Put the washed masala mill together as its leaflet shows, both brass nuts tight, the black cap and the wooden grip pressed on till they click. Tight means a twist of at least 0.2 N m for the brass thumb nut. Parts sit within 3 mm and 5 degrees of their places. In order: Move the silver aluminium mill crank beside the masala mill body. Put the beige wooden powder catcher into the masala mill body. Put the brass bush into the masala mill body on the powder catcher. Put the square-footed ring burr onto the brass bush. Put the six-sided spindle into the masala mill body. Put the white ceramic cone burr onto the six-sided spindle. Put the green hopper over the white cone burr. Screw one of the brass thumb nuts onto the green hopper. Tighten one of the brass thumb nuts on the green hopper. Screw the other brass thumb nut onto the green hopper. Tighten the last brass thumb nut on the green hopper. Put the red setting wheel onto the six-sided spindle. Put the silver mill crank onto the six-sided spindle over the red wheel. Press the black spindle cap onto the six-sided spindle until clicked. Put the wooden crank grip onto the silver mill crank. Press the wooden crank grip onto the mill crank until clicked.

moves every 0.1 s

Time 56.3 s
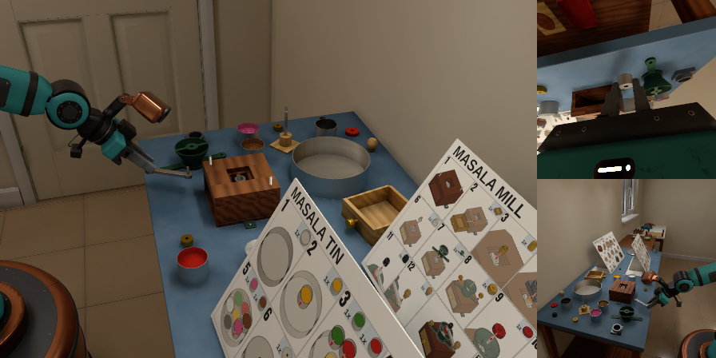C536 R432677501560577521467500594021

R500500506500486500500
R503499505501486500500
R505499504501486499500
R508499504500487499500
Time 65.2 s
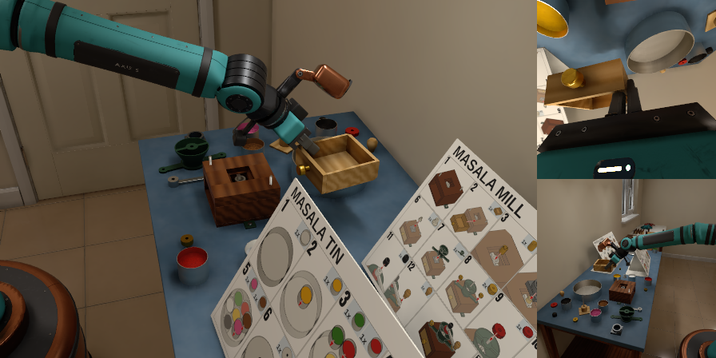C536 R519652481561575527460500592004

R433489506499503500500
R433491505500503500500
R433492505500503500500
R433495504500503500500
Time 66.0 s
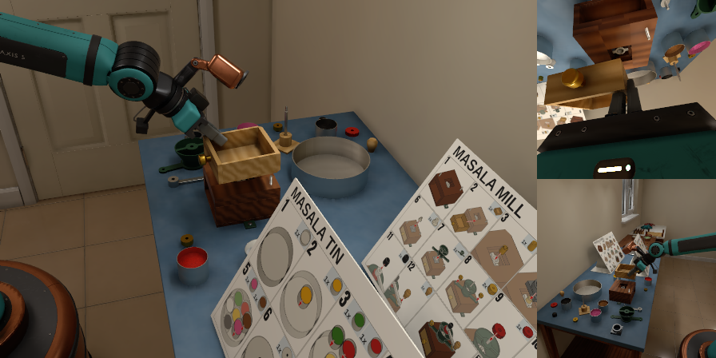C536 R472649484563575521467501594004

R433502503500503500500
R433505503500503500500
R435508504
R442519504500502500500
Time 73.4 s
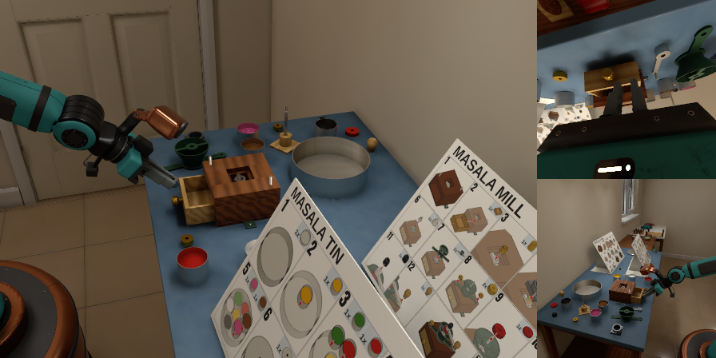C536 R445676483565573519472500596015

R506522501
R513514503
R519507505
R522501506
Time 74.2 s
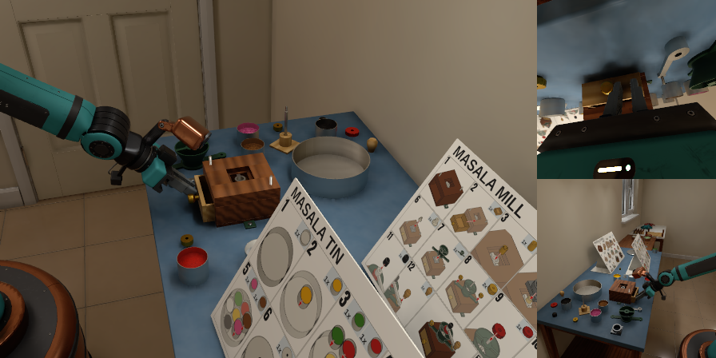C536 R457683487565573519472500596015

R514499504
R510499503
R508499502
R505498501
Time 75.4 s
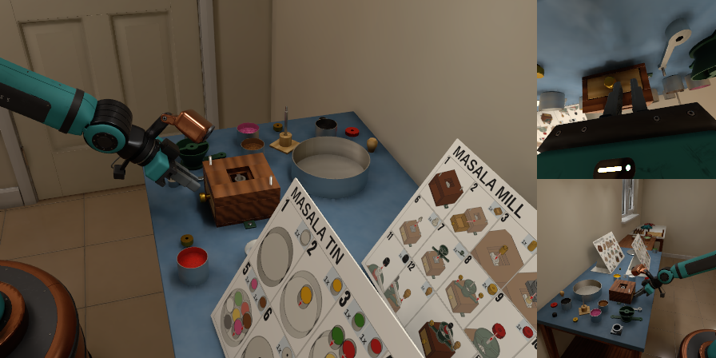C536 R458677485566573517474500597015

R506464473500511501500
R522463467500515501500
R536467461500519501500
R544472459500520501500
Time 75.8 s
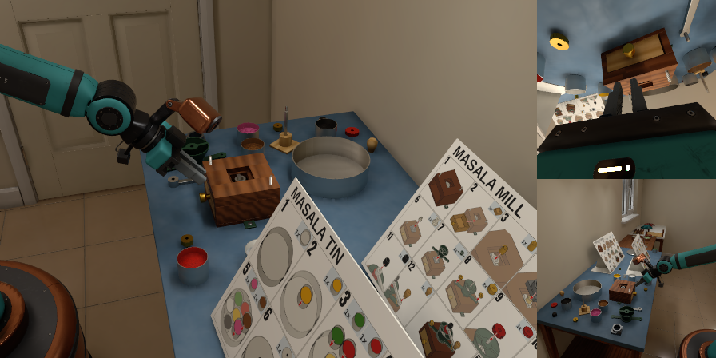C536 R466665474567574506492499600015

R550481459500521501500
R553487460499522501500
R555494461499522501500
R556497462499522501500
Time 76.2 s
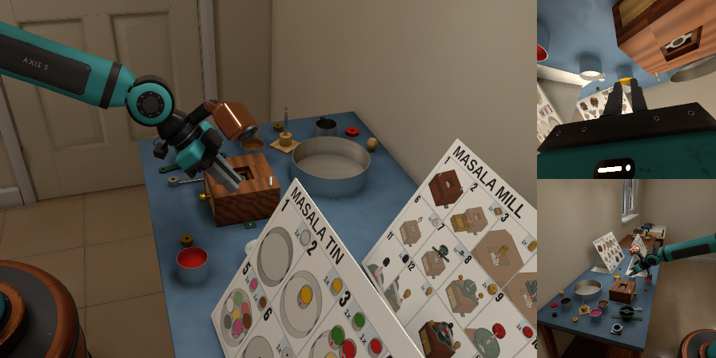C536 R485661460565575488518499598015

R556499462500522501500
R556500462500522501500
R555501462500522502500
R554502462500522502500
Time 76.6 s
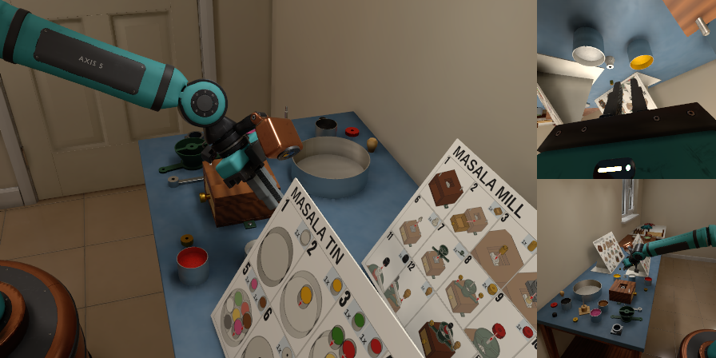C536 R505662447557577473544500590015

R553503461501523502500
R551503458501524501500
R547505455501525501500
R543506453501525502500
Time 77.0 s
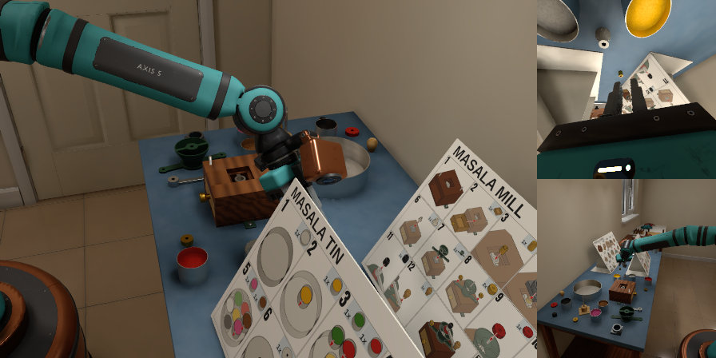C536 R523664431545579459568499573015

R539510451501525502500
R536513451501525502500
R531517454500523501500
R526520459500520500500
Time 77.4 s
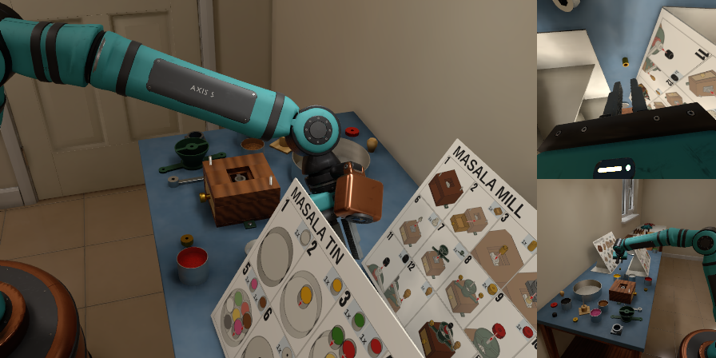C536 R536669414529581449587500550015

R517522471500514500500
R510521482500508500500
R503514493500503500500
hold
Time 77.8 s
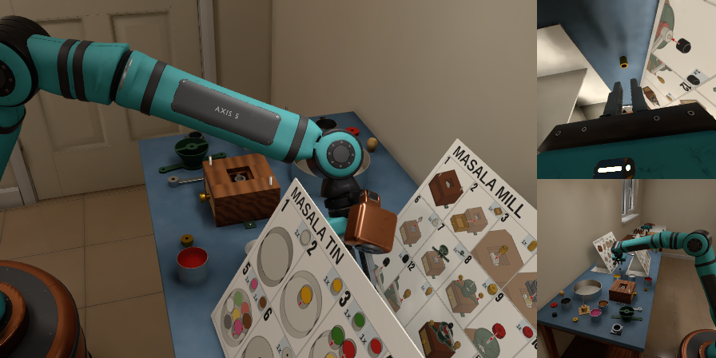C536 R540676408524581447591500541015

hold
R499498501
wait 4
R498497501
hold
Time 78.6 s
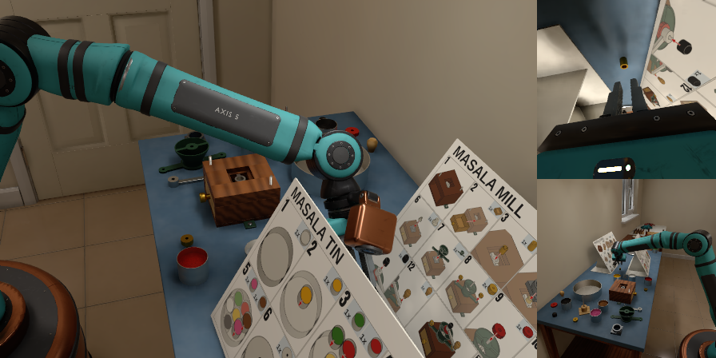C536 R540676408524581447591500541015

hold
hold
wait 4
R499499500500500500518
hold
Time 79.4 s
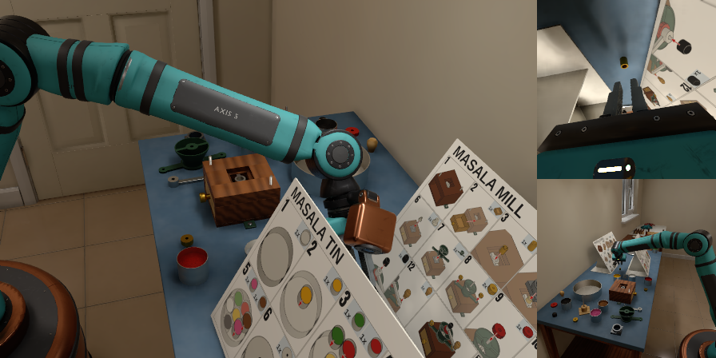C536 R540676408524581447591500541017

hold
R499498501
R500504499
R502515497
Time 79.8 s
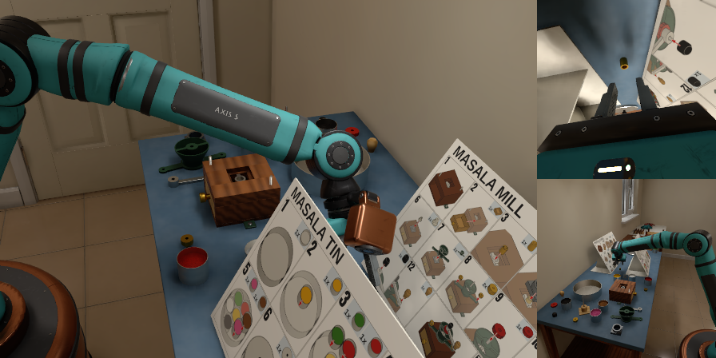C536 R540677408524581447591500541033

R503526495
R502530495
R501524497
hold
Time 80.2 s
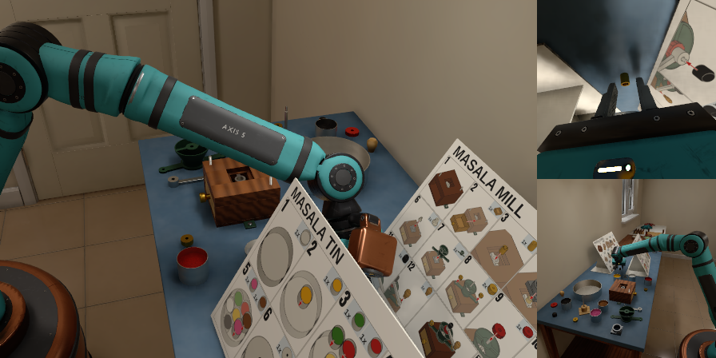C536 R541687406524581447591500541033

R499503500
hold
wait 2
R499498500500500500466
hold
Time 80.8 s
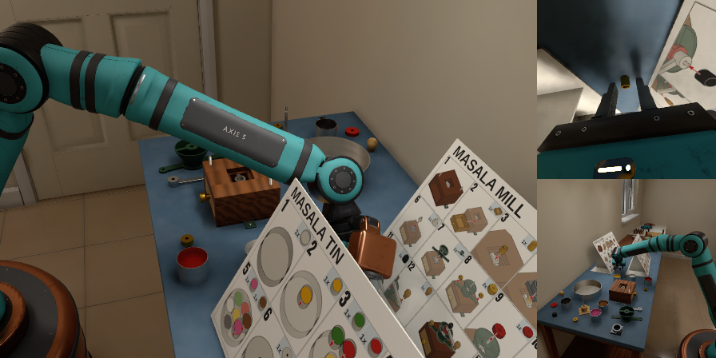C536 R541688406524581447591500541023

hold
hold
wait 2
R498487502
R496477504
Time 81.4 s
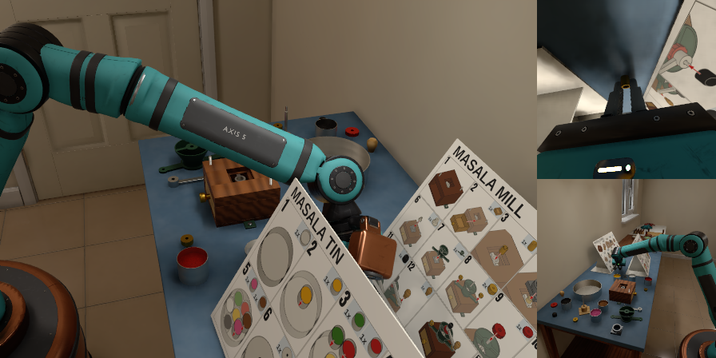C536 R541687406524581447591500541013

R490468514499495499500
R483469524499490499500
R474473538499484499500
R468476547499480499500
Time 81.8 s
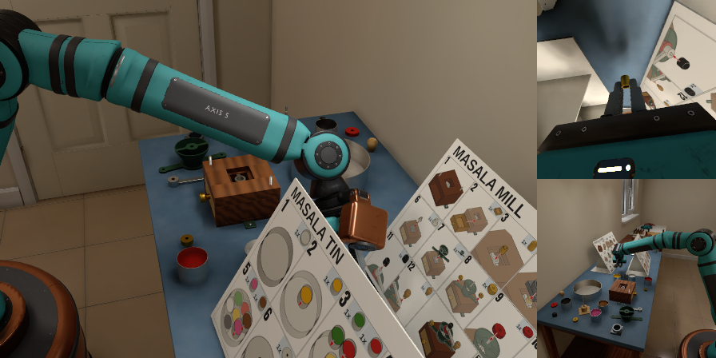C536 R536677413530580448587500550013

R464479553499478499500
R462480554499477499500
R461482554500477500500
R460482553500478500500
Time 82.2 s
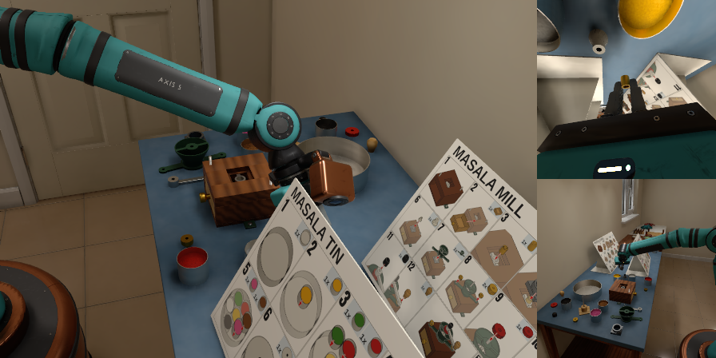C536 R523670432544579457570500572013

R459483553501478500500
R458483553501478500500
R457484553501479500500
R457485553501479501500
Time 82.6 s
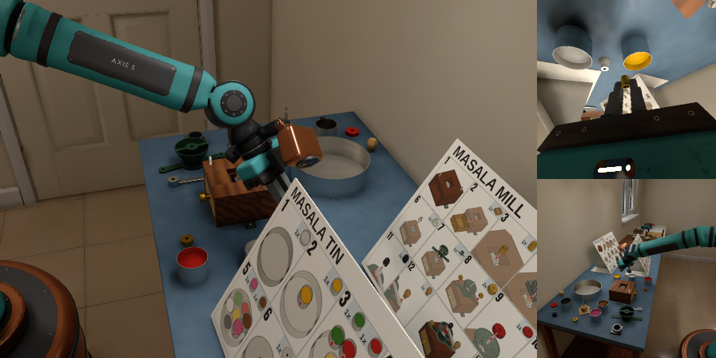C536 R509665451554579470548500588013

R458487554501479501500
R459489555501479502500
R460491557501480502500
R463494556501481502500
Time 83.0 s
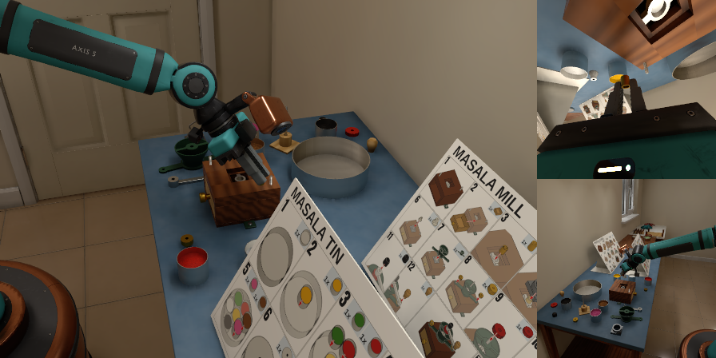C536 R494661470558580484525501597013

R469502549501484502500
R476510539501487502500
R486517525501492501500
R493520513
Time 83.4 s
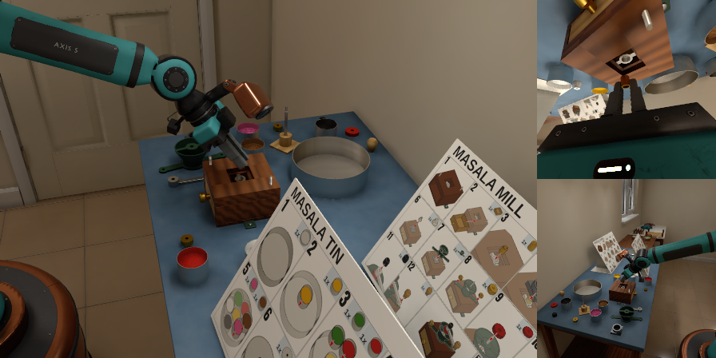C536 R485664485558581495508501600013

R498515504
hold
hold
hold
R499499500
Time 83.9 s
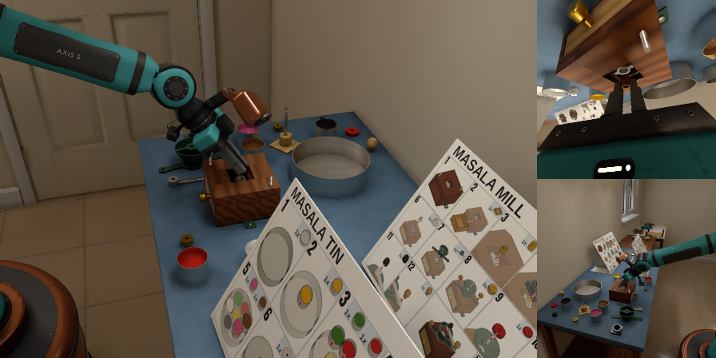C536 R485668486558581496507500600013

hold
R499500500500499500500
R499500499
hold
hold
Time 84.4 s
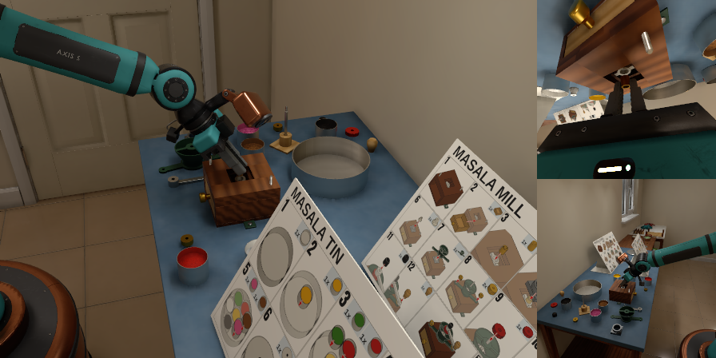C536 R485668485558581496506500600013

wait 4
R499500500
R499502500
R499504500
R499505501
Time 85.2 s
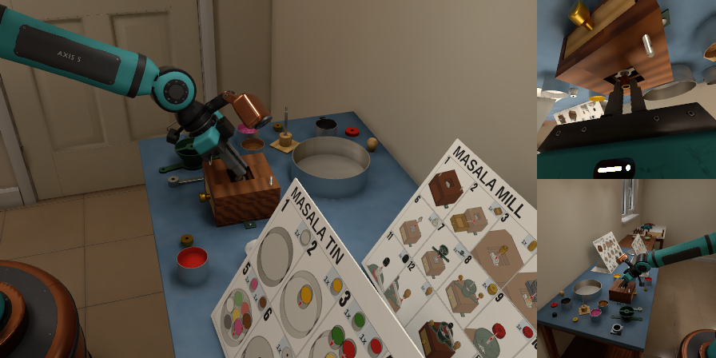C536 R485669485558581496506500600013

R499505501
hold
R499501500
hold
R499500499
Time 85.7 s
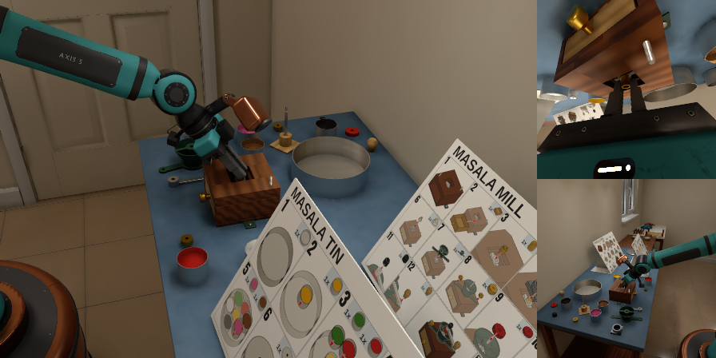C536 R485671486558581496506500600013

R499500500
R499501500
R499502500
R499499500
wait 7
R498500500501500500500
R499500500
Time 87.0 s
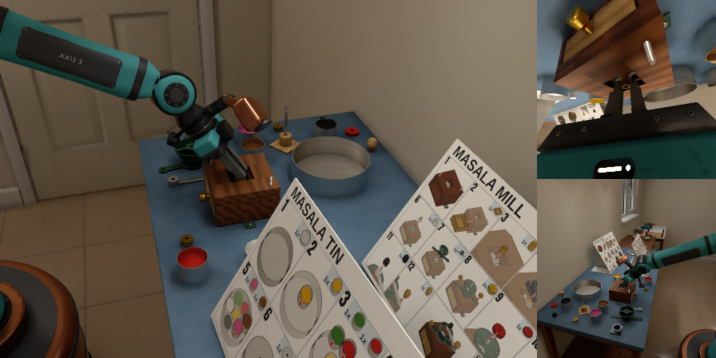C536 R485671486558581496506500600013

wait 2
R500500500
hold
R501500500
hold
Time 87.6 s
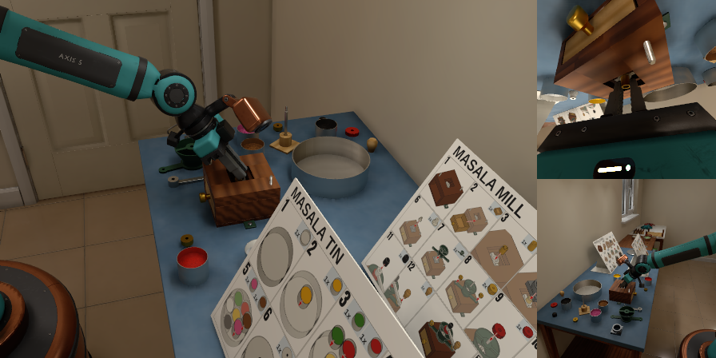C536 R485671486558581497506500600013

hold
hold
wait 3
R499497500
hold
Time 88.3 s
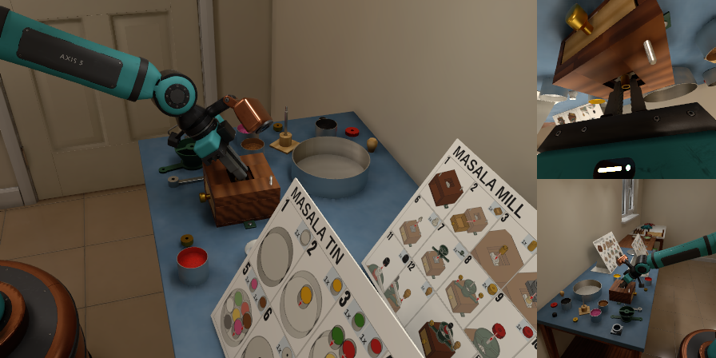C536 R485671486558581497506500600013

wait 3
R499499500
R498500500
hold
hold
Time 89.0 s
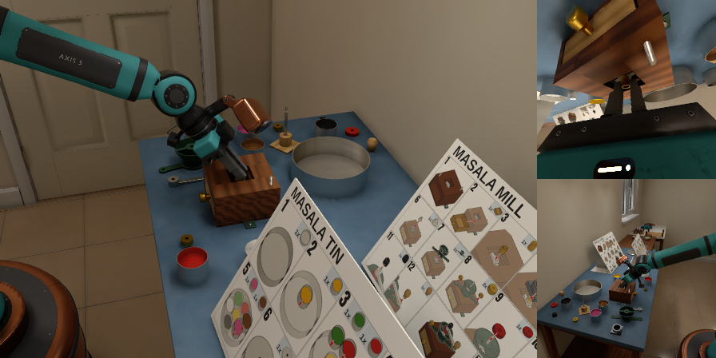C536 R485671486558581497506499600013

R498499500
hold
hold
hold
R497499500
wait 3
R499500500
hold
